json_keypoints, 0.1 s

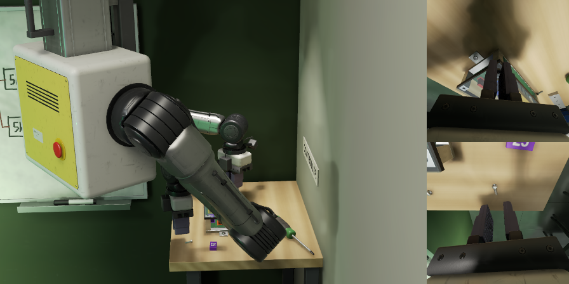R 279 58 51, 0 0 -100, -42 -91 0, 20. L 549 164 67, 0 0 -100, 11 -99 0, 7. Base. Camera -624 -1296 884, 56 75 -34, 80 -61 -2
{"right": {"points": [278.9, 57.2, 171.2, 287.3, 75.8, 51.2, 270.4, 39.2, 51.1]}, "left": {"points": [548.6, 163.9, 187.0, 550.2, 150.3, 67.0, 547.3, 177.5, 67.0]}, "base": [0.0, 0.0, 0.000]}

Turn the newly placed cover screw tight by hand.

{"right": {"points": [278.9, 56.9, 171.3, 287.3, 75.5, 51.3, 270.4, 38.9, 51.2]}, "left": {"points": [547.8, 164.6, 187.0, 545.0, 154.8, 67.0, 550.9, 174.2, 67.0]}, "base": [-0.1, 0.0, 0.000]}
